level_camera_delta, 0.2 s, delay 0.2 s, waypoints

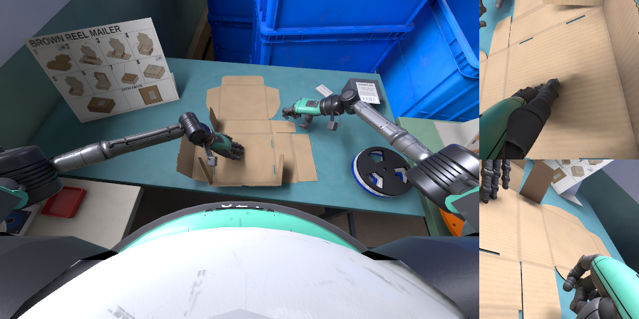R 217 600 463, -18 98 8, -87 -20 46, 30, tips 16 16 107, 16 78 108, 6 44 74, -10 40 66, -22 39 60. L -82 608 297, -27 96 -12, -85 -29 -44, 30, tips 55 -104 74, 27 -142 99, 5 -155 100, -17 -141 102, -40 -123 85. Base. Head 0 63. Camera 628, 0 90 44, 100 0 0

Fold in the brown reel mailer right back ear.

R499530508501502499499t500500500i500500500m500500500r500500500l500500500 L489516493491500512485t500500500i500498497m502530523r499496495 B500500500 E500499
